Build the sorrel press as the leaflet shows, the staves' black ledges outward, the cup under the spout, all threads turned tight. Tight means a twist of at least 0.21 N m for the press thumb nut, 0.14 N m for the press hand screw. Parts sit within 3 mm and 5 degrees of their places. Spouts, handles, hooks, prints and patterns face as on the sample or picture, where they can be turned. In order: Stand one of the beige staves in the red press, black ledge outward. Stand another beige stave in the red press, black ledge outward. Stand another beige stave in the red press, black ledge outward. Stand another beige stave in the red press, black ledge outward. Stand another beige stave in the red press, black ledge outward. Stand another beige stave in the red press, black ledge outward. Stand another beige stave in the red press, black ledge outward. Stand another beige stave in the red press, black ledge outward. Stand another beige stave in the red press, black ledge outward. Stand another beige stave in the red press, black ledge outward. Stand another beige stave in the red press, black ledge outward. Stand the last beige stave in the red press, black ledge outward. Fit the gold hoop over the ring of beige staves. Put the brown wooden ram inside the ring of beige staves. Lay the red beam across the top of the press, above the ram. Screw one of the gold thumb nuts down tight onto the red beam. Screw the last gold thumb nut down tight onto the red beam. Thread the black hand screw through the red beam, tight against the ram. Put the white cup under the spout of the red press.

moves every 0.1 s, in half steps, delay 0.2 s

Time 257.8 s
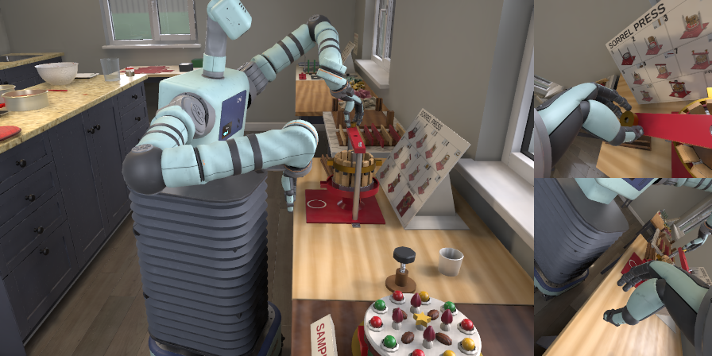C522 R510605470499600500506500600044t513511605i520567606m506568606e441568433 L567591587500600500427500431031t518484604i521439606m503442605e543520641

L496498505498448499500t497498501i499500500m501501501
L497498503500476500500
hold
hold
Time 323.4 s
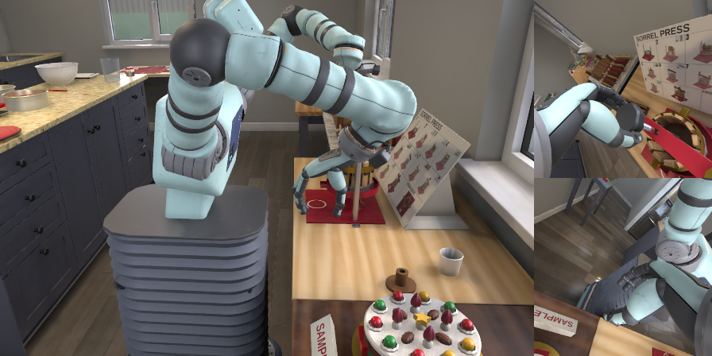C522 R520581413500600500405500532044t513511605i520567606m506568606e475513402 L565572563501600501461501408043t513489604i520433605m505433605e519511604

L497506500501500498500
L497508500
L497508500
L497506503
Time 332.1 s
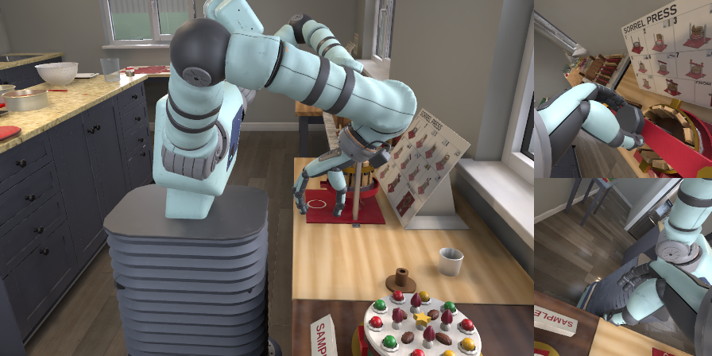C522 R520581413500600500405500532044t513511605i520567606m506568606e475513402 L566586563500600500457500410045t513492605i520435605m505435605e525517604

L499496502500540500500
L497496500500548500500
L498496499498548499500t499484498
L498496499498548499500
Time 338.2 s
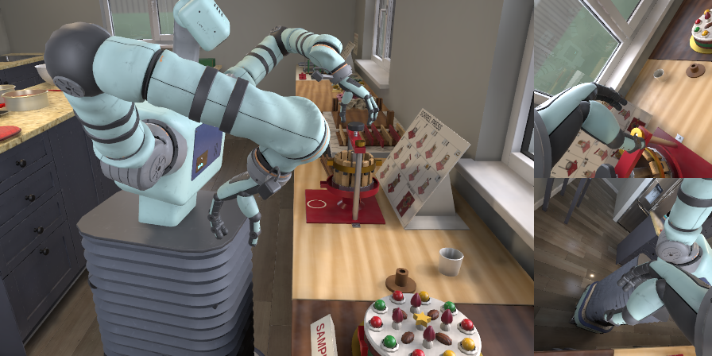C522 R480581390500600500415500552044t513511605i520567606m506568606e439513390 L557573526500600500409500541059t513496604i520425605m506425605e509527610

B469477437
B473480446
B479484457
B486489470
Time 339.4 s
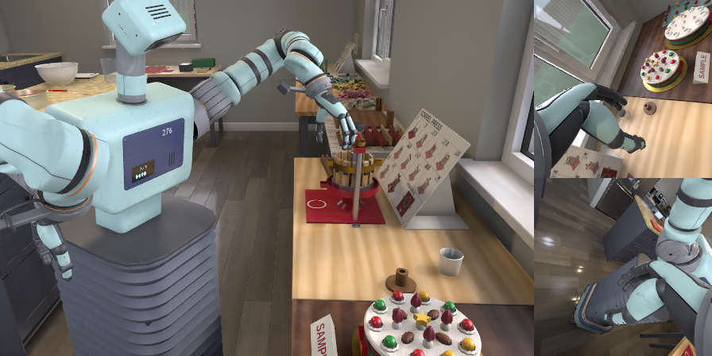C522 R424581375500600500432500574044t513511605i520567606m506568606e379513386 L535573484500600500424500565059t513496604i520425605m506425605e512527574

hold
L517496499t500504500i500496500m500496500
L534494495500496500500t500508500i500492500m500492500
L559508490497488500500
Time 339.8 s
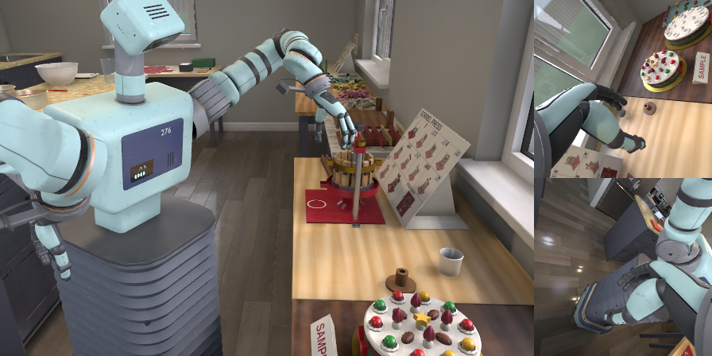C522 R424581375500600500432500574044t513511605i520567606m506568606e379513386 L536573484500600500424500565059t513496604i520425606m506425605e512527574

L581524486495480503500
L598540485493468505500
L607550485490456505500
L608556483486452504500
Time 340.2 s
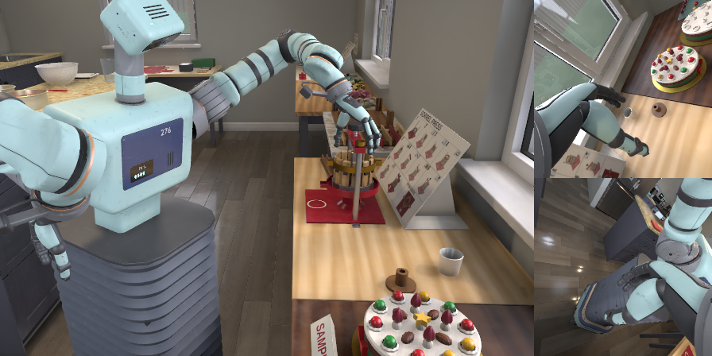C522 R424581375500600500432500574044t513511605i520567606m506568606e379513386 L551577481498600497417500556074t512504604i520418606m506418605e515528570

L605560486486450501500e536524438
L603564486487450499500e535528433
L598568485487450499500e536538425
L595574485486450498500
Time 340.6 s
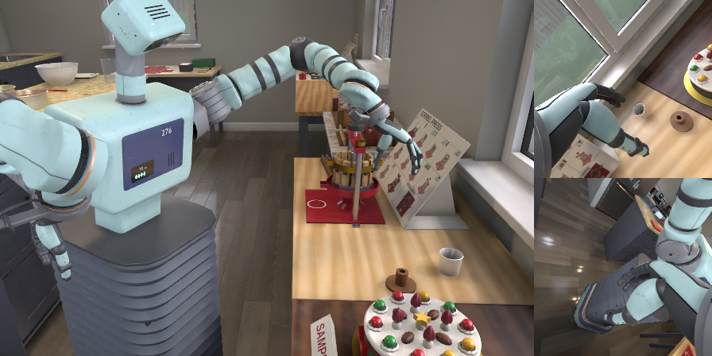C522 R424581375500600500432500574044t513511605i520567606m506568606e379513386 L574590478496599488403499523074t512504604i520418606m506417605e522532558

L593578485486450498500
L586582487486450495500
L579588489487450494500
L567592490488458495500
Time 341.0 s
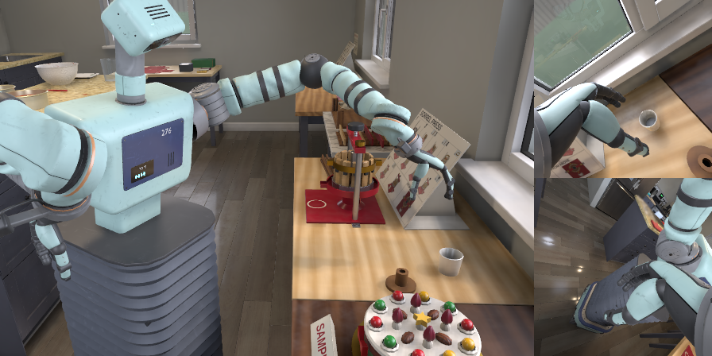C522 R424581375500600500432500574044t513511605i520567606m506568606e379513386 L595607474502597478401499486074t513504604i520418606m506417605e530541543

L550592491491468495500
L531584495494478495500
L514570499
L504550501500496497500
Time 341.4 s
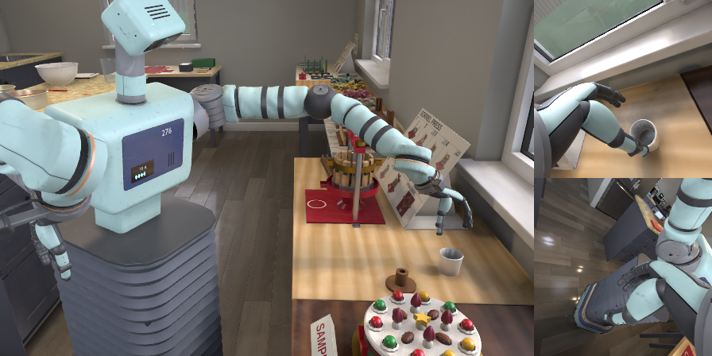C522 R424581375500600500432500574044t513511605i520567606m506568606e379513386 L609627471511596473409499459074t513504604i520418606m506417605e532559526

L499530502
L497512500
L497502503
L497498503
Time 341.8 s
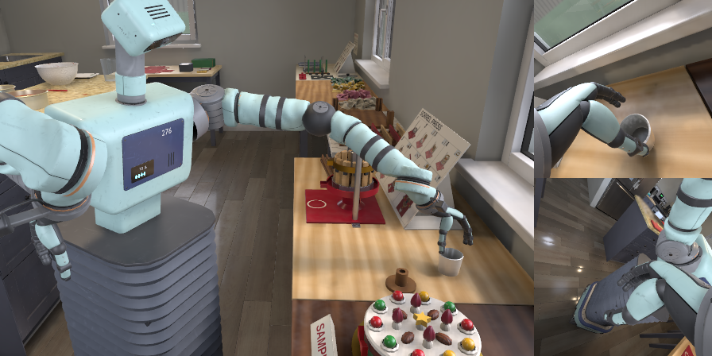C522 R424581375500600500432500574044t513511605i520567606m506568606e379513386 L611637471513595473410500456074t513504604i520418606m506417605e531568520

hold
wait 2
L496494502
hold
L496496502
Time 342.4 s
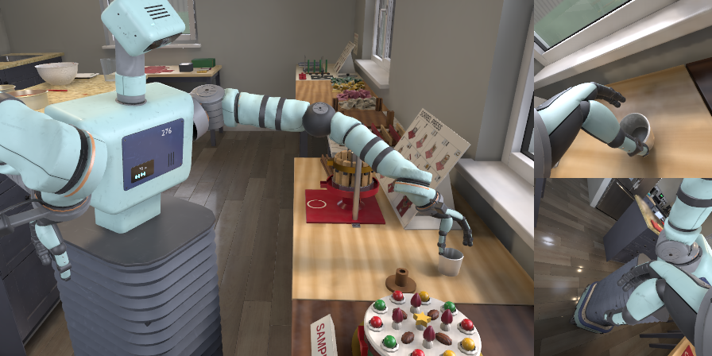C522 R424581375500600500432500574044t513511605i520567606m506568606e379513386 L611637471514595473410500456074t513504604i520418606m506417605e531569520

hold
hold
L496506502t500497500i500502500m500503500
L496516502t500495500i500504500m500505500
L495524503t500495500i500504500
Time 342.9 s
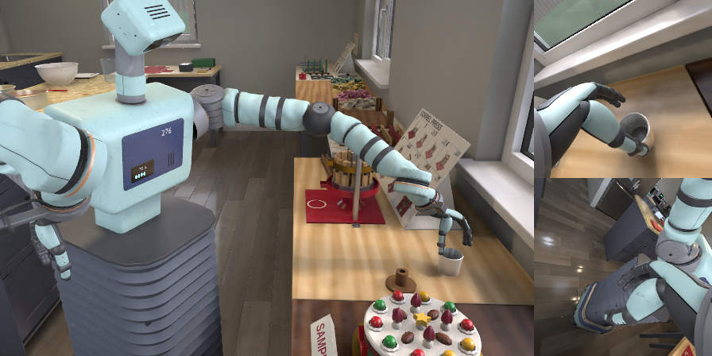C522 R424581375500600500432500574044t513511605i520567606m506568606e379513386 L611637471514595473410500456074t513504604i520418606m506417605e531569520

L495526503t500495500i500504500m500505500
L495522503t500495500i500504500m500505500
L496512502498500499500t500495500i500504500m500505500
L496506502t500495500i500504500m500505500
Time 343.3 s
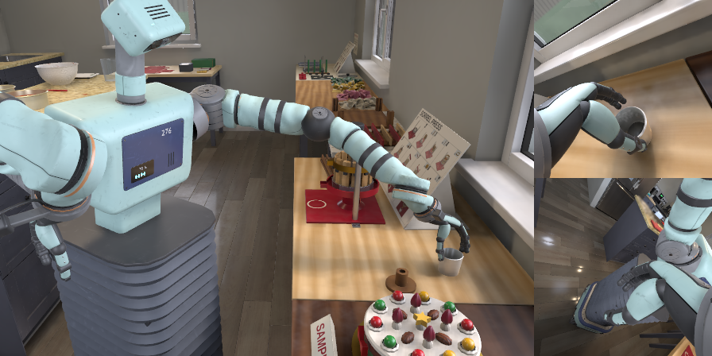C522 R424581375500600500432500574044t513511605i520567606m506568606e379513386 L610643471513595473410500456064t513499605i520422606m506423605e530572519

Lt500495500i500504500m500505500
Lt500496500i500504500m500505500
Lt500496500i500504500m500505500
Lt500501500i500504500m499500500
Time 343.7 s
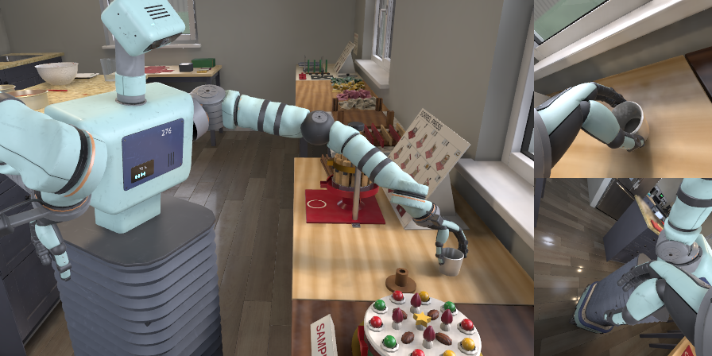C522 R424581375500600500432500574044t513511605i520567606m506568606e379513386 L610645471514595472410500456053t513493605i520427606m506429605e530574518

Li500505500m500499500
Li500501500
Lt500494500m500503500
Lt500489500i500502500m500506499
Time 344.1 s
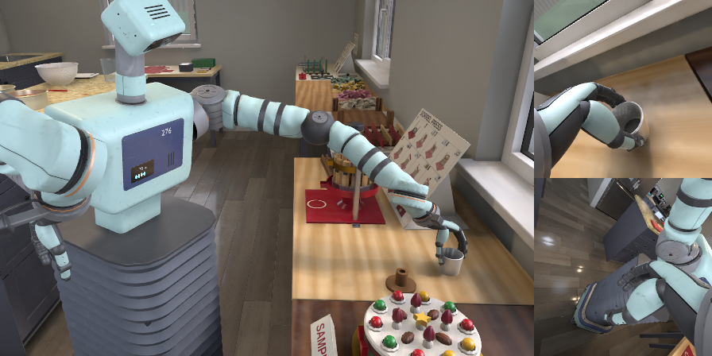C522 R424581375500600500432500574044t513511605i520567606m506568606e379513386 L610645471514595472410500456051t513494605i520432606m505429606e530574518

L497492503t501485499i499505499m500507498
L497478503t501487499
L493460505i499506500m500508499
L481446515500498500500i500506500
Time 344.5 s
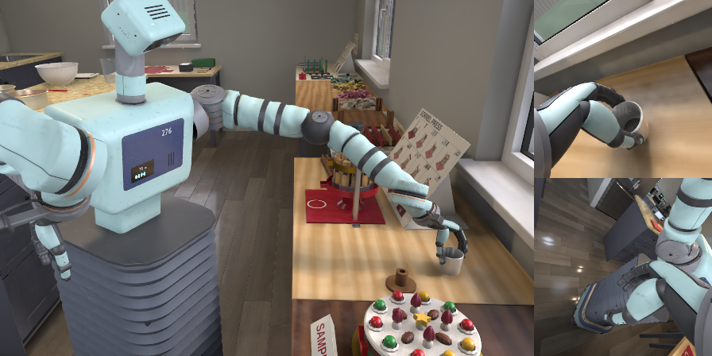C522 R424581375500600500432500574044t513511605i520567606m506568606e379513386 L610644471514595472410500456048t513491605i520432605m506431605e530574518

L462440528500494500500
L438442547500486500500
L419448562502476501500
L408454571500464503500
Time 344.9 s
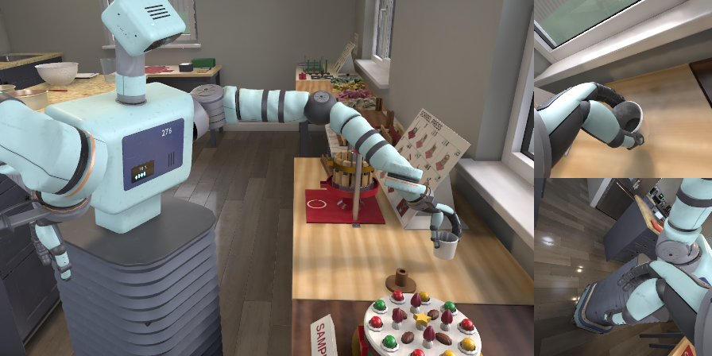C522 R424581375500600500432500574044t513511605i520567606m506568606e379513386 L604633475515595472412501453048t513491605i520432606m506431605e532563526

L406460574500458503500
L407464578502454501500
L409468582502452501500
L412472585500452503500
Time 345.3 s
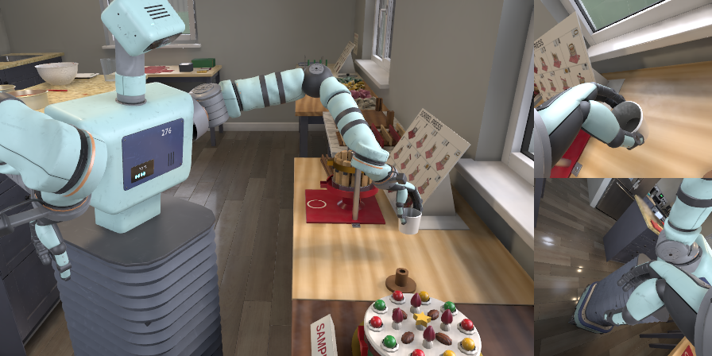C522 R424581375500600500432500574044t513511605i520567606m506568606e379513386 L585624490522595477428500431048t513492605i520432606m506431605e531548541

L412474588500454503500
L415476591503454503500
L418478593503452503500
L424480596502452501500
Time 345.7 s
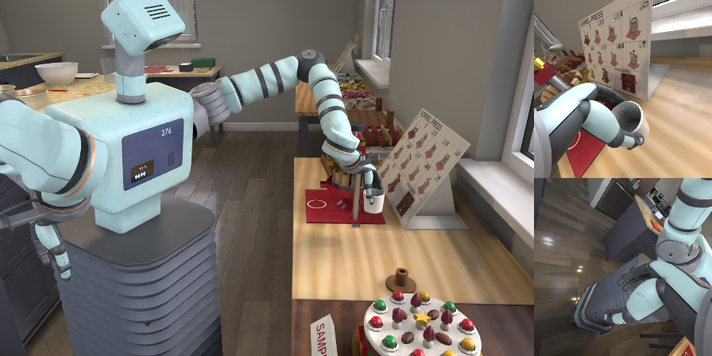C522 R424581375500600500432500574044t513511605i520567606m506568606e379513386 L566619509529595485455499411048t513492605i520432606m506431605e527539553

L427482598502452501500
L429486602502452501500
L433488604502452501500
L436492606502454501500
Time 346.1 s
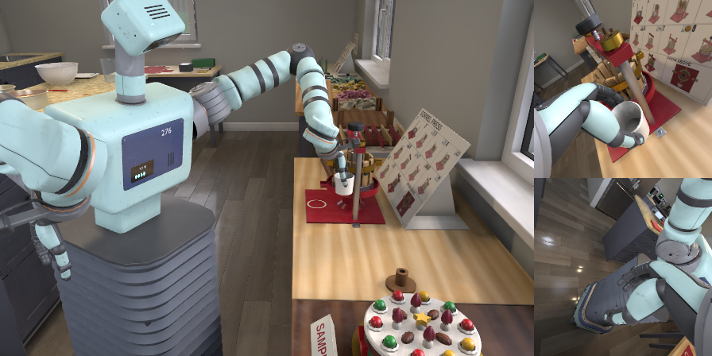C522 R424581375500600500432500574044t513511605i520567606m506568606e379513386 L550615530532595496489499401048t513492605i520432606m506431605e521537567

L440498605502458501500
L447506597502468501500t499487499
L455512585502478501500
L467524562502488501500
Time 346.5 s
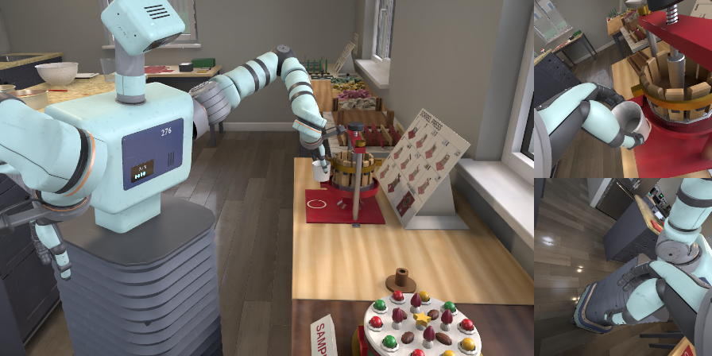C522 R424581375500600500432500574044t513511605i520567606m506568606e379513386 L537614552531595506520499402048t513492605i520432606m506431605e509539585

L480540538
L490560518502498501500
L496576505
L497576500e551512463
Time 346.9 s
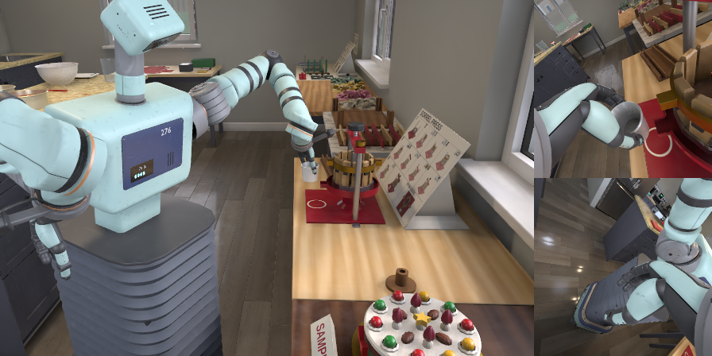C522 R424581375500600500432500574044t513511605i520567606m506568606e379513386 L531622564530595508528500404048t512492605i520432606m506431606e500544595

L497566500e543520466
L496546502
L499526502
L497512500t501487499
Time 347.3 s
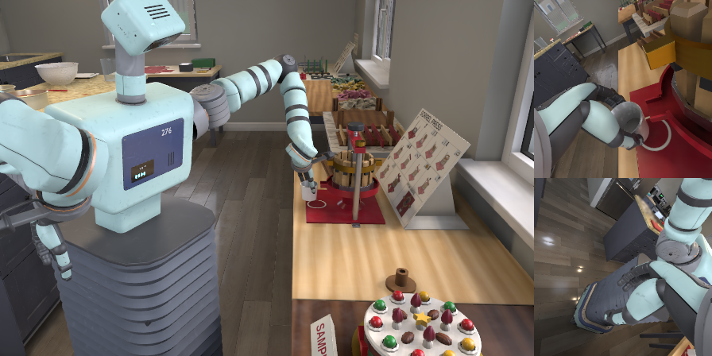C522 R424581375500600500432500574044t513511605i520567606m506568606e379513386 L531638564530595509528500404048t512492605i520432606m506431606e510546587

L497502500
hold
hold
L508496499
L518496500
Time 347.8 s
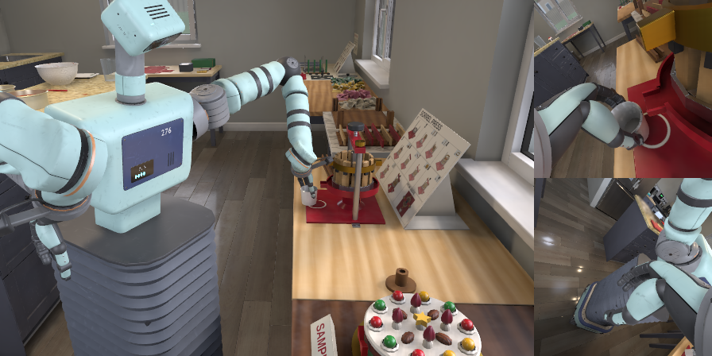C522 R424581375500600500432500574044t513511605i520567606m506568606e379513386 L531641564530595509528500404048t513492605i520432606m506431606e512547585

L521498500
L521498500
L517498499
L511500499
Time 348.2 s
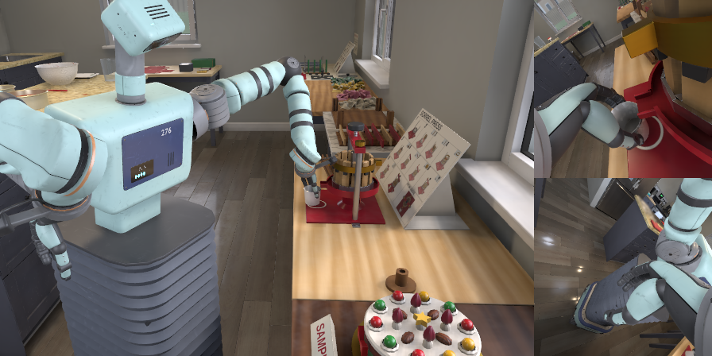C522 R424581375500600500432500574044t513511605i520567606m506568606e379513386 L534641564530595509528500404048t513492605i520432606m506431606e513547584

L506502500
L502504501
hold
Lt502487499
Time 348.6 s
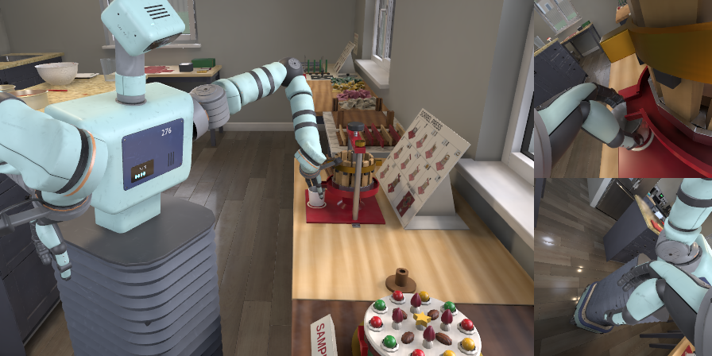C522 R424581375500600500432500574044t513511605i520567606m506568606e379513386 L537642564530595509528500404048t513492605i520432606m506431606e514548583

hold
hold
hold
hold
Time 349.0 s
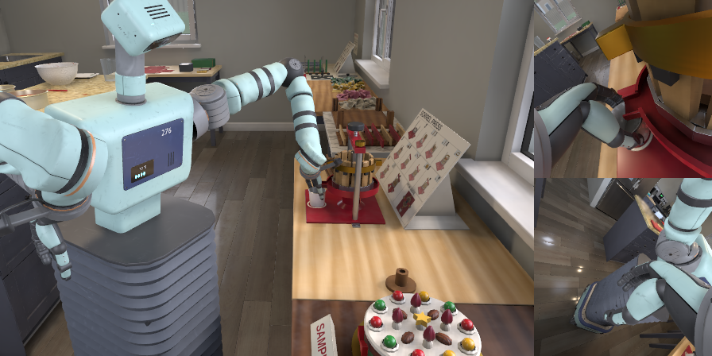C522 R424581375500600500432500574044t513511605i520567606m506568606e379513386 L537643564530595509528500404048t514492605i520432606m506431606e514548582

L498498499
hold
hold
hold
Lt500493500i499503500m500503500
